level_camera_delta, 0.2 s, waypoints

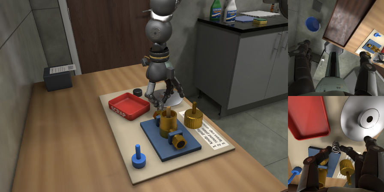R 38 367 606, 1 100 -1, 78 0 63, 18, tips 0 -19 145, 23 79 145, 0 17 146, -23 84 143. L 236 36 95, 0 100 0, -69 0 73, 126, tips 0 76 145, 23 -74 147, 0 -74 147, -23 -74 147. Camera 428, -2 50 87, 100 5 0

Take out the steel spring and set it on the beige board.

R500513501501506500485t500508497i500499501m500488496r500498501 L500500500500500500500
